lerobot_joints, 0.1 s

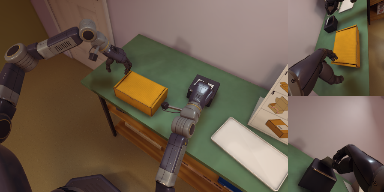R joints 40 49 -49 81 17 -24 20, 731 -254 951, 80 6 -60, 60 5 80, 0, tips 15 41 123, 23 53 124, 6 52 124, -10 41 57, -22 42 51. L joints 31 97 -75 69 94 -78 -14, 592 116 955, -4 15 -99, -62 77 14, 62, tips 15 -8 124, 23 -85 125, 6 -85 125, -10 -40 66, -21 -40 59. Torso joints 440. Base. Camera 174 -384 1598, 46 38 -80, 60 -80 -3
{"right_j1.pos": 40.2, "right_j2.pos": 49.2, "right_j3.pos": -48.6, "right_j4.pos": 81.0, "right_j5.pos": 16.5, "right_j6.pos": -24.3, "right_j7.pos": 19.6, "right_grip.pos": 0, "right_thumb_x.pos": 15.5, "right_thumb_y.pos": 40.7, "right_thumb_z.pos": 123.0, "right_index_x.pos": 23.3, "right_index_y.pos": 52.9, "right_index_z.pos": 124.3, "right_middle_x.pos": 5.9, "right_middle_y.pos": 52.1, "right_middle_z.pos": 124.1, "right_ring_x.pos": -10.0, "right_ring_y.pos": 41.1, "right_ring_z.pos": 56.6, "right_little_x.pos": -21.7, "right_little_y.pos": 41.6, "right_little_z.pos": 51.0, "left_j1.pos": 30.6, "left_j2.pos": 97.1, "left_j3.pos": -74.6, "left_j4.pos": 68.6, "left_j5.pos": 94.0, "left_j6.pos": -77.7, "left_j7.pos": -13.7, "left_grip.pos": 65, "left_thumb_x.pos": 14.7, "left_thumb_y.pos": -8.0, "left_thumb_z.pos": 124.5, "left_index_x.pos": 23.4, "left_index_y.pos": -85.1, "left_index_z.pos": 125.1, "left_middle_x.pos": 6.4, "left_middle_y.pos": -85.4, "left_middle_z.pos": 125.3, "left_ring_x.pos": -9.7, "left_ring_y.pos": -39.9, "left_ring_z.pos": 65.9, "left_little_x.pos": -21.2, "left_little_y.pos": -39.6, "left_little_z.pos": 59.3, "t1.pos": 439.8, "forward.pos": 0.0, "left.pos": 0.0, "turn_left.pos": 0.0}

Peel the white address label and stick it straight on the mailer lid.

{"right_j1.pos": 39.8, "right_j2.pos": 54.5, "right_j3.pos": -48.7, "right_j4.pos": 81.6, "right_j5.pos": 18.2, "right_j6.pos": -27.9, "right_j7.pos": 22.2, "right_grip.pos": 0, "right_thumb_x.pos": 16.0, "right_thumb_y.pos": 46.4, "right_thumb_z.pos": 121.2, "right_index_x.pos": 22.7, "right_index_y.pos": 50.1, "right_index_z.pos": 123.6, "right_middle_x.pos": 5.7, "right_middle_y.pos": 49.3, "right_middle_z.pos": 122.9, "right_ring_x.pos": -10.2, "right_ring_y.pos": 42.3, "right_ring_z.pos": 56.0, "right_little_x.pos": -21.0, "right_little_y.pos": 41.0, "right_little_z.pos": 51.3, "left_j1.pos": 30.6, "left_j2.pos": 97.0, "left_j3.pos": -74.7, "left_j4.pos": 68.6, "left_j5.pos": 94.0, "left_j6.pos": -77.7, "left_j7.pos": -13.7, "left_grip.pos": 65, "left_thumb_x.pos": 14.8, "left_thumb_y.pos": -7.7, "left_thumb_z.pos": 124.5, "left_index_x.pos": 23.4, "left_index_y.pos": -85.3, "left_index_z.pos": 125.1, "left_middle_x.pos": 6.5, "left_middle_y.pos": -85.3, "left_middle_z.pos": 125.4, "left_ring_x.pos": -9.8, "left_ring_y.pos": -39.8, "left_ring_z.pos": 65.9, "left_little_x.pos": -21.8, "left_little_y.pos": -39.7, "left_little_z.pos": 58.7, "t1.pos": 440.2, "forward.pos": 0.0, "left.pos": -0.1, "turn_left.pos": 0.0}
